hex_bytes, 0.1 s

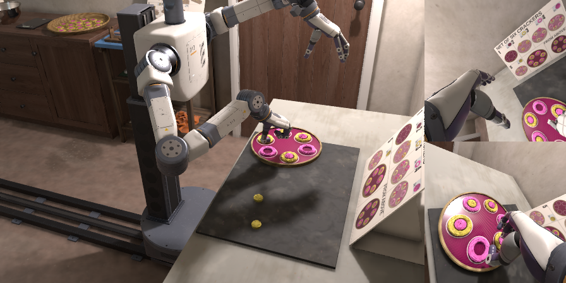R 182 831 1261, 1 100 0, 94 -1 34, 26, tips 17 18 106, 16 75 107, 6 43 74, -10 40 66, -21 39 59. L 339 539 1306, 0 100 0, -93 0 38, 96, tips 15 12 123, 21 -106 124, 4 -106 125, -13 -107 122, -28 -104 102. Base. Camera 894, -3 54 84, 100 6 0

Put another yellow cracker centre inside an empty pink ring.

71073480E80780A7C6BB4800800800800800800800800800800800800800800800800800800800800800000800800800800800800800800800800800800800800800800800800
